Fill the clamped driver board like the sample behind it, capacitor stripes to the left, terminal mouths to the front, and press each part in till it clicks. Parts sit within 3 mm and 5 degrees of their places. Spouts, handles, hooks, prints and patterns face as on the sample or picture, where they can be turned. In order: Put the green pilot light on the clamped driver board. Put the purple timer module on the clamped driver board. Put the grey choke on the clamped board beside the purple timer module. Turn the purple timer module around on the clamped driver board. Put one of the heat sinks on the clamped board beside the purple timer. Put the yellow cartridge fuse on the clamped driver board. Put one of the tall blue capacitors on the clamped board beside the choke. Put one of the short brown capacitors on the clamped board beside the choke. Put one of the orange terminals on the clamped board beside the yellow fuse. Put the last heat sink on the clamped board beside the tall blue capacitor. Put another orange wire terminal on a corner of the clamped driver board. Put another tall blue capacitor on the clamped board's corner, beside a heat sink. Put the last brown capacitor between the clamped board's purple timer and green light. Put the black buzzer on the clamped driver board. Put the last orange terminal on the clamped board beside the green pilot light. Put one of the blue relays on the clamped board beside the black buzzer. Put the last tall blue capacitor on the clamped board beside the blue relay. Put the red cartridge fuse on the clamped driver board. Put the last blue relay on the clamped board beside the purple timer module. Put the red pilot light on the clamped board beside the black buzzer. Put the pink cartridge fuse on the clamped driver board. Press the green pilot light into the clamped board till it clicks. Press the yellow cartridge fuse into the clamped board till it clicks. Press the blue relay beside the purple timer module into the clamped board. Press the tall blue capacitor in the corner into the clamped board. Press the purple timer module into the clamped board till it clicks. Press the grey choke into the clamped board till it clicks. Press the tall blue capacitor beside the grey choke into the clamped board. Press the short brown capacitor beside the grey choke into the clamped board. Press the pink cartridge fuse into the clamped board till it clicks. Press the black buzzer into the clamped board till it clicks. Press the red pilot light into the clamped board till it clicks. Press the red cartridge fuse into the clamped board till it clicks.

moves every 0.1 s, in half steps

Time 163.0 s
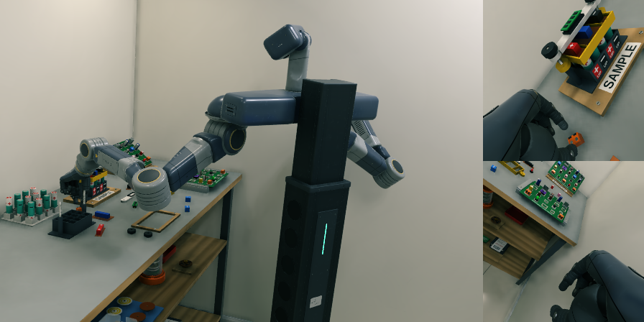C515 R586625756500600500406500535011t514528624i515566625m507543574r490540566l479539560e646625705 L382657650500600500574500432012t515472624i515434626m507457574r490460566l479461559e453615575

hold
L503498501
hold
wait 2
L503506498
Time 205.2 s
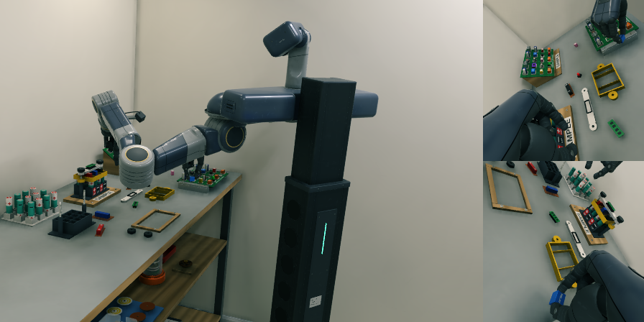C515 R466648722500600499415500448007t515531625i516560626m507546563r490543555l478542551e561586760 L409624668500600500499500400011t515472624i515435625m506457574r490460566l479461559e442602581

R503500556500430500500
R500498556501428502500
R502500555501430502500
R501502546501440502500e435496471
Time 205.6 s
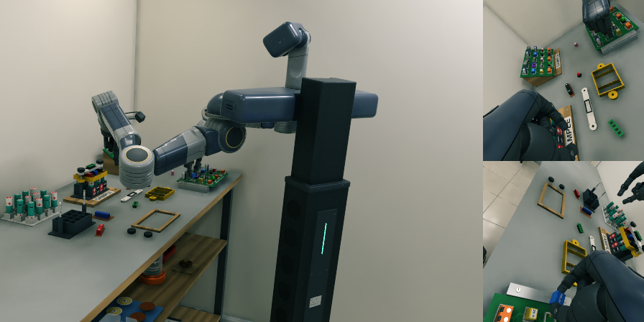C515 R466648734500600499451499413007t515531625i516560626m507546563r490543555l478542551e552596756 L409624668501600500499500400011t515472624i515435625m506457574r490460566l479461559e442603581

R502504536502454499500
R503510521502472499500
R503516510502486499500
hold
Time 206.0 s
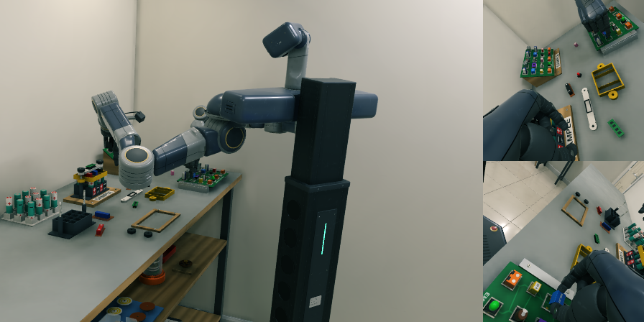C515 R466651739500600499474499404007t515531625i516560626m507546563r490543555l478542551e544595752 L409624668501600500499500400011t515472624i515435625m506457574r490460566l479461559e442603581

hold
R503500498501500502500
hold
hold
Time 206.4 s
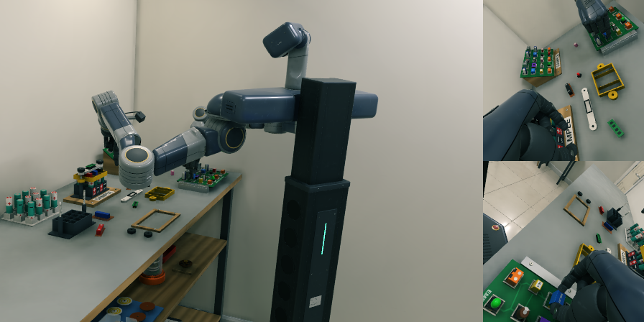C515 R466651739500600500474500403007t515531625i516560626m507546563r490543555l478542551e544595752 L409624668500600500499500400011t515472624i515435625m506457574r490460566l479461559e442603581

R502504499502506499500
R501508497501510497500
R503510498
R503508501
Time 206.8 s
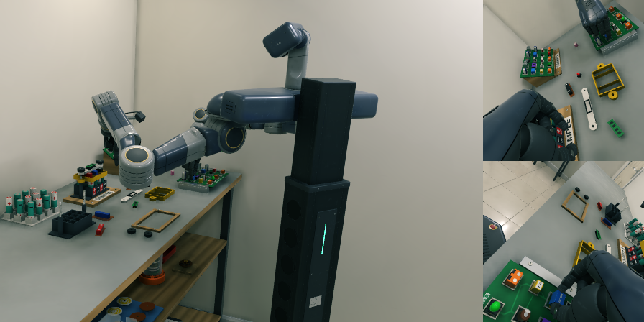C515 R466653739501600500470500405007t515531625i516560626m507546563r490543555l478542551e544596752 L409624668501600500499500400011t515472624i515435625m506457574r490460566l479461559e442603581

R503508501
R503506498
hold
hold
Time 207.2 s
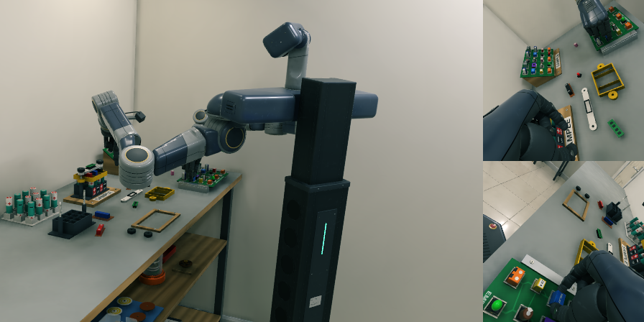C515 R466654739501600500470500405007t516531625i516560626m507546563r490543555l478542551e544597752 L409624668501600500499500400011t515472624i515435625m506457574r490460566l479461559e442603581

R502510499t503520493i503481493m500499501r500499501l500500501
R502520499t504531487i505471486
R503524498t505534485i506469484r500500501
R503530498
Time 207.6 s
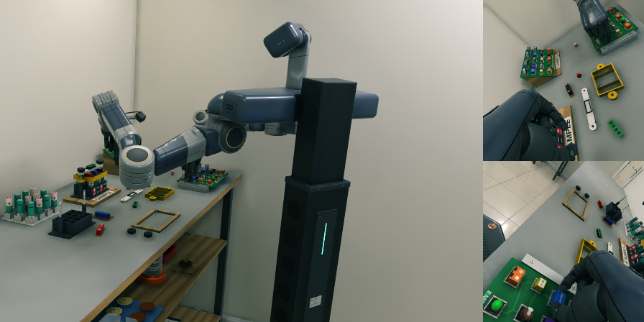C515 R466655739501600500470500405005t516532624i516559625m507545564r490543556l478542552e544598751 L409624668500600500499500400011t515472624i515435625m506457574r490460566l479461559e442603581

R502530499t503533485i506469484m500500499r500501499l501500499
R503530501
R503530501
hold
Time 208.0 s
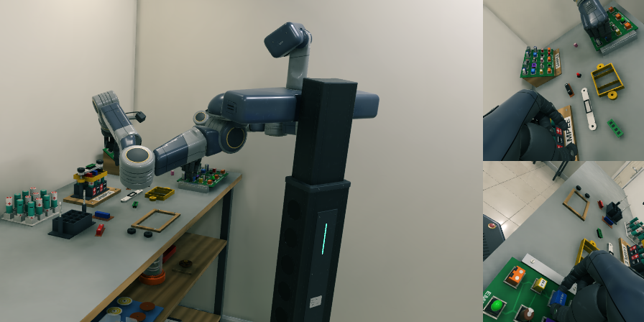C515 R466655739501600500470500405005t516531624i516558625m507545563r490543556l478542551e543598751 L409624668500600500499500400011t515472624i515435625m506457574r490460566l479461559e441603581

hold
R503512501t502518494i503484494
R503496501t500501500i500500501
R503494501t500499500i499502500
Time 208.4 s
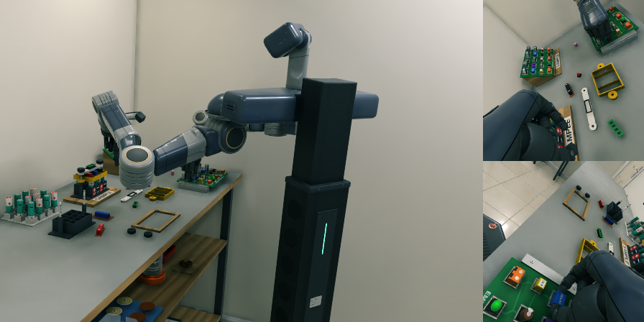C515 R466655739501600500470500405007t516529624i517559625m507545563r490543556l478542551e544598751 L409624668501600500499500400011t515472624i515435625m506457574r490460566l479461559e441603581

Rt500498500i499502500
Rt499497499i499503499
Rt500496500i500505500m500500502r500499502l500499501
Rt499498500i499506500m500497504r500496504l500498505
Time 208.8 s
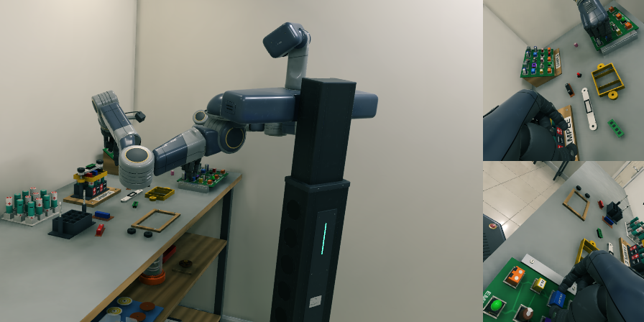C515 R466655739501600500470500405013t516526624i516563625m507545563r490543556l478541551e544598751 L409624668500600500499500400011t515472624i515435625m506457574r490460566l479461559e442603581

R503496501m500499507r500499505l500499504
R502486499500502500500t500501500m500500504r500499503l500499503
R499472498500508500500t500501500m500500503r500501504l501499504
R491458496500522500500m499500502l501499504
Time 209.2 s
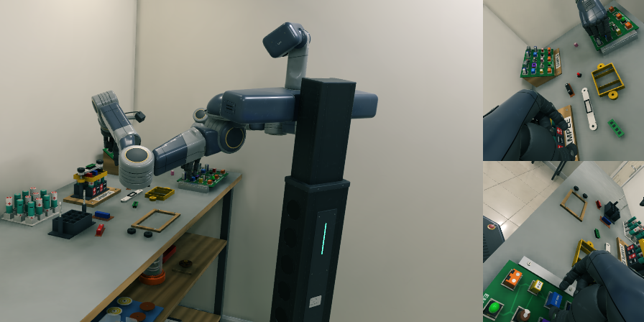C515 R465652739501600500467500405014t515526624i515567625m507543569r490541561l478539556e545597752 L409624668501600500499500400011t515472624i515435625m506457574r490460566l479461559e442603581

R478450494500538500500r500501503e516476512
R464464493501556502500m500500502r500500502e517478513
R455484489501568502500m500500502l500500501e520488511
R450496490501574502500m500500502e511488507
